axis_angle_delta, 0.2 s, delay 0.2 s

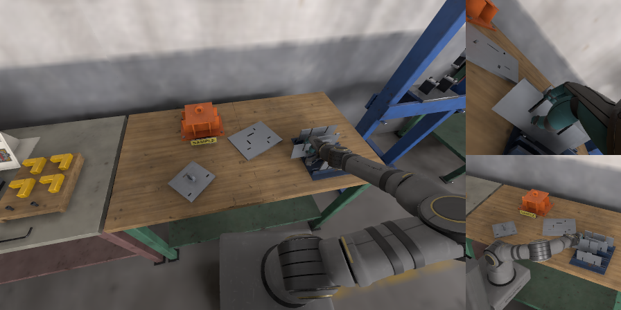R 519 -197 66, 32 0 -95, 95 2 32, 14, tips 13 26 105, 20 53 105, 5 53 106. Base. Camera 14 154 696, 61 -3 -79, -5 -100 0

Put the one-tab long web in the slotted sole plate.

position: -0.2 -0.3 0.1; rotation: 0.01 0.22 0.98 4.1; gripper: 1.4; thumb: 0.0 0.0 0.0; index: 0.0 0.0 0.0; middle: 0.0 -0.1 0.0
base: 0.0 0.0 0.0
